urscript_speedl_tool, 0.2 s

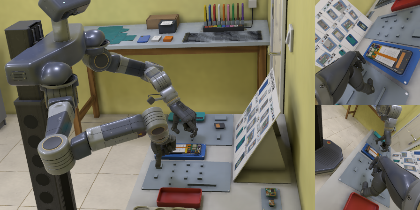R -54 807 1375, 0 100 0, 15 0 99, 28, tips 16 17 107, 16 77 108, 6 44 74, -10 40 66, -21 39 59. L 41 867 1663, 1 100 -1, -77 1 64, 35, tips 15 -12 108, 16 -81 109, 6 -43 74, -10 -40 66, -21 -39 60. Base. Camera 895, -3 40 92, 100 8 0

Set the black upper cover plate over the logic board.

speedl(in_tool([0.000, 0.000, 0.000, 0.00, 0.00, 0.00]), a=5) # right
rq_move(180) # right
set_thumb([0.000, 0.000, 0.000]) # right
set_index([0.000, 0.000, 0.000]) # right
set_middle([0.000, 0.000, 0.000]) # right
set_ring([0.000, 0.000, 0.000]) # right
set_little([0.000, 0.000, 0.000]) # right
speedl(in_tool([-0.164, -0.032, 0.005, -0.02, 0.01, 0.74]), a=5) # left
rq_move(165) # left
set_thumb([0.000, 0.000, 0.000]) # left
set_index([0.000, 0.000, 0.000]) # left
set_middle([0.000, 0.000, 0.000]) # left
set_ring([0.000, 0.000, 0.000]) # left
set_little([0.000, 0.000, 0.000]) # left
set_base([0.000, 0.000, 0.00])
